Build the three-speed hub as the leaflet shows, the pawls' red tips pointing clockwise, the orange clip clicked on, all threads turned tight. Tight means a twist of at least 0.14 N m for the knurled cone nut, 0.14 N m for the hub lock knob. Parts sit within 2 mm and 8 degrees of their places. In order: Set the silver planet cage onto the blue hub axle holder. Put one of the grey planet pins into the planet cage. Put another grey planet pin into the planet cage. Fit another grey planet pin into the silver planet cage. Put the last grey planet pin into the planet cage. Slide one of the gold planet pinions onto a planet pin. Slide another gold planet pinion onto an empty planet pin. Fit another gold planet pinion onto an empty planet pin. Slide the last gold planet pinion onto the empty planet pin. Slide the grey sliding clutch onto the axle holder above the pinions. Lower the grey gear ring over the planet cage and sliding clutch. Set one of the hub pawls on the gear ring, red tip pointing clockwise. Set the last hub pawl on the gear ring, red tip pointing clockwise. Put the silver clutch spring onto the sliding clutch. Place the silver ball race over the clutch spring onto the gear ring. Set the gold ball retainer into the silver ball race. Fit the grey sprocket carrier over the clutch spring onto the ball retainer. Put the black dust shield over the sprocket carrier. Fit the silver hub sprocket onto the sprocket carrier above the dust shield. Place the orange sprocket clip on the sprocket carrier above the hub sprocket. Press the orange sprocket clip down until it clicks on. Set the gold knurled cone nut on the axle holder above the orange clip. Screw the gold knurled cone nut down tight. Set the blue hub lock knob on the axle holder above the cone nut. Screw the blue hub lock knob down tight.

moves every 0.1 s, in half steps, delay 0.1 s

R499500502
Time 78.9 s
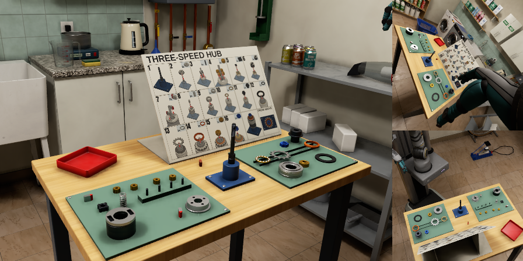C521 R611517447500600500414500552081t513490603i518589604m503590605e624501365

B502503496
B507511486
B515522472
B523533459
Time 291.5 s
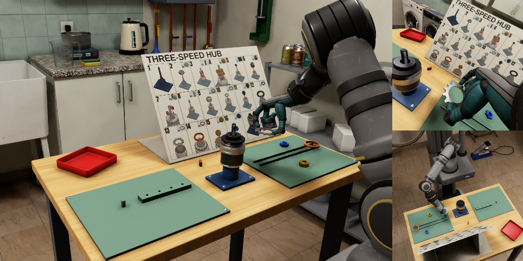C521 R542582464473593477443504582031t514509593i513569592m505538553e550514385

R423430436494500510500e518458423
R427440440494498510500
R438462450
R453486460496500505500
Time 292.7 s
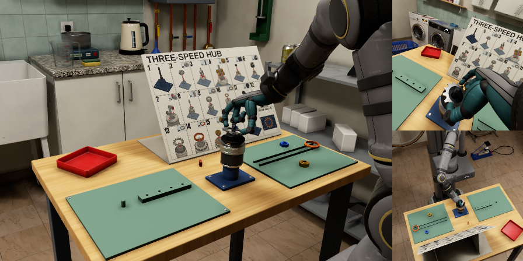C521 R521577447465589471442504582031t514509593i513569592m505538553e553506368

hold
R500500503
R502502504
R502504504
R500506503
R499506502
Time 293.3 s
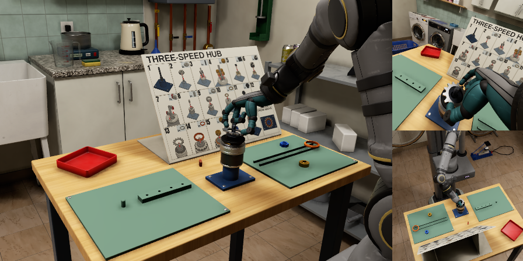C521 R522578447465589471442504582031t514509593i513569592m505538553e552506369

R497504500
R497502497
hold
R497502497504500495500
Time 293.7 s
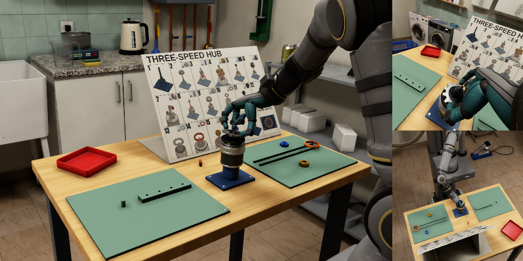C521 R521579447465589471442504582031t514509593i513569592m505538553e552506369

R497502500510500488500t499515496
R497502500515500479500
R498504499516500475500
R498504499514500478500
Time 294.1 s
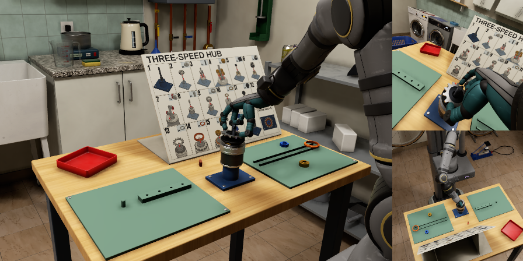C521 R521579447470592475443504582031t513509593i513569592m505538553e553505367

R499508502
R499510502
hold
R500504500
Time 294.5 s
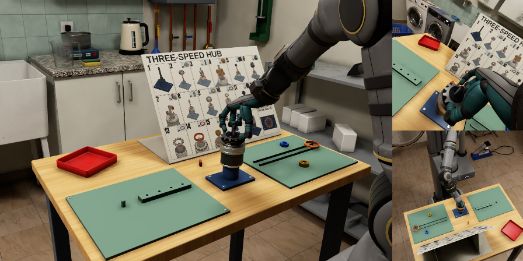C521 R521581447480596481443504582031t513510593i513569592m505538553e554504364

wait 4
R502502501
hold
hold
hold
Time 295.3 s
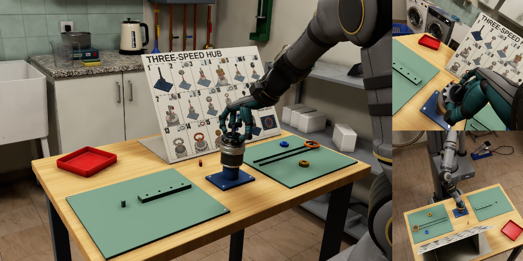C521 R521581447479596481443504582031t513510593i513569592m505538553e554504364

Rt499507499i501493499
Rt500499500i500500501
Rt501499501i500501501
Rt502498502i500502503
Rt500498502
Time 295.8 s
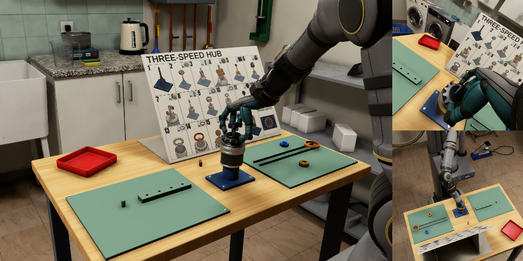C521 R521581447480596481443504582032t513509593i513570593m505538553e554504364

hold
R500498503t500500501
R505492504t500500501
R511490509t500501501
R518490513500502500500t499500500
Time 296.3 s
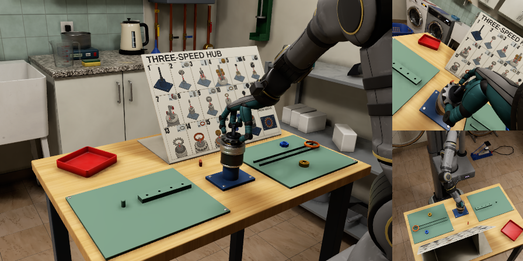C521 R521581447480596481443504582035t514507595i513572595m505538553e554504365

R518494513m500499504
Rt499499499i500501500m500499506
R505498504m500499506
Rm500500505
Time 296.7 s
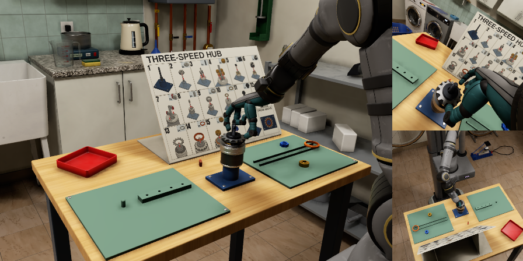C521 R524580449479596481444504582035t513507595i513572595m505536558e554504365

Rm500500504
Ri500500499
R511502509t500504496i500496496
R527508521500502500500t500502500i500497500
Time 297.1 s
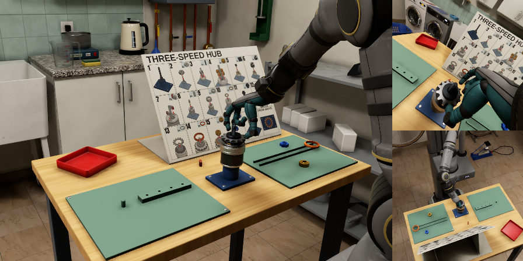C521 R524580449480596481444504582034t513507594i513571594m505536562e554505366

R550514540500506500500t501507500i501493500m500500498e477516533
R569520554500508500500t500502498i500499498m500501500e474524549
R584524564501510498500t500505498i500497498m500500499e477532564
R595528571501510498500t500499497i500503498m500500501e487538573
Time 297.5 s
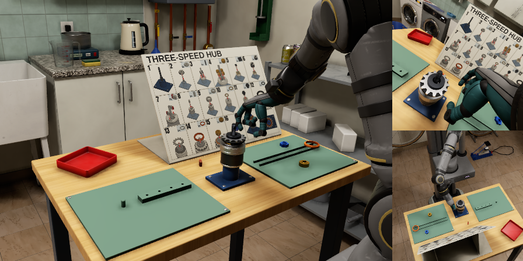C521 R533582456479596482446504584027t513512592i513567592m505537561e551507370

R598528573501512498500i500501500e498542580
R599528575500512500500t500498499i500501499e506548582
R599528575500512500500
R598530573501512498500
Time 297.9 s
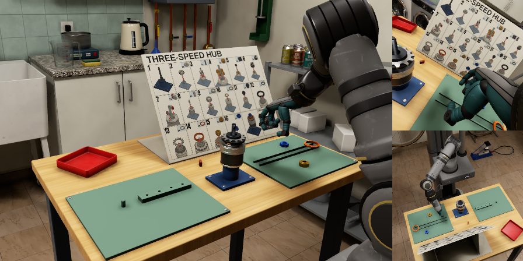C521 R552588470478596483453505588029t513511591i513568591m505536562e550517388

R598530573503512500500
R598528573503512500500
R599528575503512500500
R597530575501512498500
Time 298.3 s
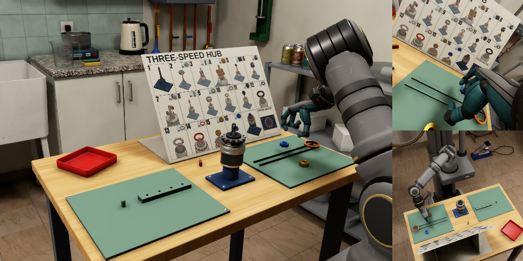C521 R567592482477596485458504591029t513511591i513568591m505536562e555524398

R592530571501512498500
R583530566501510498500
R564530552503508500500
R543528536503506500500
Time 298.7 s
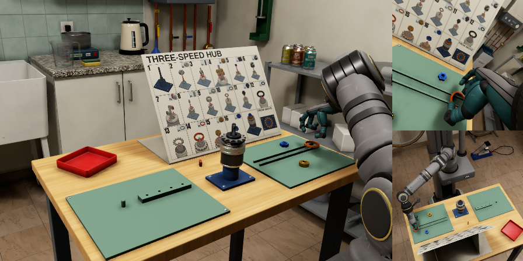C521 R583598494477596486464505593029t513511591i513568591m505536562e568538408

R523520522
R509510511
hold
R500500500
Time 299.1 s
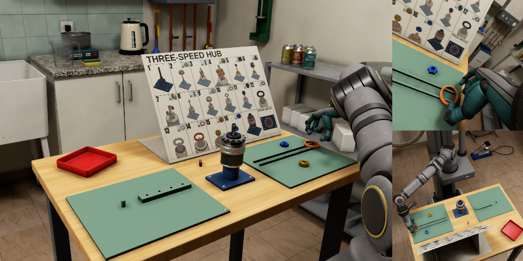C521 R587601498477596487466504594029t513511591i513568591m505536562e574545411

hold
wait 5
R493508496
R485518495e480500502
R484524494
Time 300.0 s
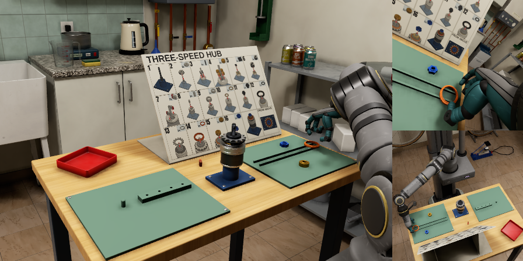C521 R587601498477597488466504594029t513511591i513568591m505536562e574545411

R488526495
R494518498
hold
hold
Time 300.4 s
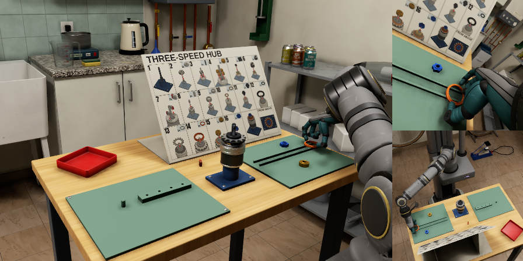C521 R585606497477596488466504594029t513511591i513568591m505536562e571545411

hold
Rt500502500i500497500
Rt501505500i501495500
hold
Rt501504500i501495500
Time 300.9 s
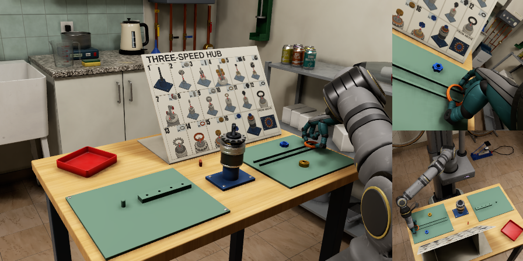C521 R585606497477597488466504594024t514513591i514564591m505536562e571545411

Rt500501500i500498500
Rt499503499i500497499m500500499
Rt499504499i500495499m500500498
Rt500505499m500500497
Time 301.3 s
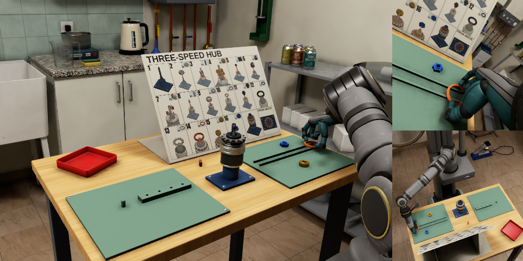C521 R585606497477597488466504594024t513513591i514564591m505537562e571545411

Rt500506499i501494499
Rm500500498
Rt500507498i501493498m500500498
R500500500
R500498500t501509498i501491498m500500498
R497482497i501491497m500500498
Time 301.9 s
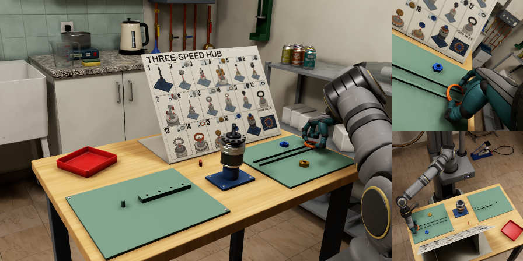C521 R585606497477597488466504594024t513514591i514564591m505537558e571545411

R491464492499500502500t500506498i501493498m500500497
R471446478499500504500
R450436463496502507500m500500498
R426434445497500510500m500501498
